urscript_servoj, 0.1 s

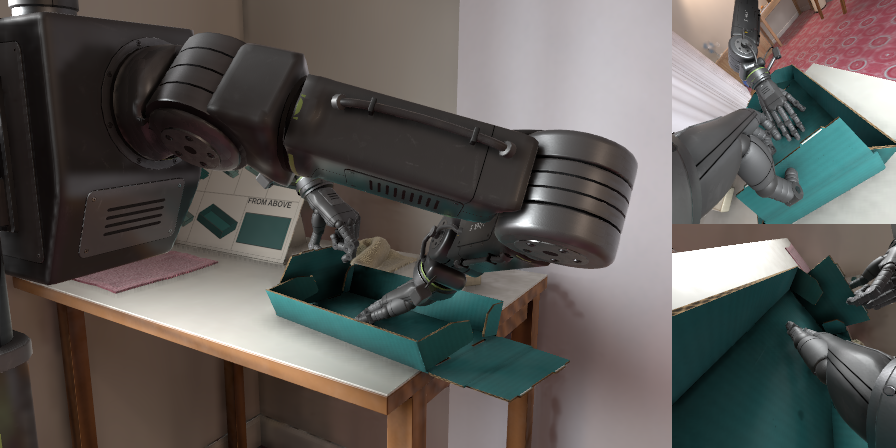R joints 48 71 -76 112 -86 38 130, 420 -224 726, 11 2 -99, 26 97 5, 25, tips 46 87 62, 22 120 82, 4 130 85, -15 122 82, -33 103 71. L joints 83 18 -95 88 105 -53 -39, 464 -75 826, 0 2 -100, 19 98 2, 28, tips 13 -12 90, 13 -68 92, 5 -37 63, -8 -34 56, -18 -33 50. Torso joints 620. Base. Camera -332 -597 1082, 82 53 -20, 54 -84 -1
servoj([0.8384, 1.2348, -1.3185, 1.9526, -1.4990, 0.6547, 2.2658]) # right
rq_move(175) # right
set_thumb([0.046, 0.087, 0.062]) # right
set_index([0.022, 0.120, 0.082]) # right
set_middle([0.004, 0.130, 0.085]) # right
set_ring([-0.015, 0.122, 0.082]) # right
set_little([-0.033, 0.103, 0.071]) # right
servoj([1.4534, 0.3118, -1.6505, 1.5297, 1.8402, -0.9310, -0.6778]) # left
rq_move(167) # left
set_thumb([0.013, -0.012, 0.090]) # left
set_index([0.013, -0.068, 0.092]) # left
set_middle([0.005, -0.037, 0.063]) # left
set_ring([-0.008, -0.034, 0.056]) # left
set_little([-0.018, -0.033, 0.050]) # left
set_torso([0.620])
set_base([0.000, 0.000, 0.0000])

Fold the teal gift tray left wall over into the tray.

servoj([0.8530, 1.2164, -1.3346, 1.9452, -1.5628, 0.6923, 2.3227]) # right
rq_move(224) # right
set_thumb([0.047, 0.087, 0.062]) # right
set_index([0.022, 0.118, 0.084]) # right
set_middle([0.006, 0.112, 0.101]) # right
servoj([1.4036, 0.4177, -1.5897, 1.5625, 1.8997, -0.9257, -0.7907]) # left
rq_move(170) # left
set_index([0.013, -0.067, 0.092]) # left
set_middle([0.005, -0.037, 0.062]) # left
set_little([-0.017, -0.033, 0.050]) # left
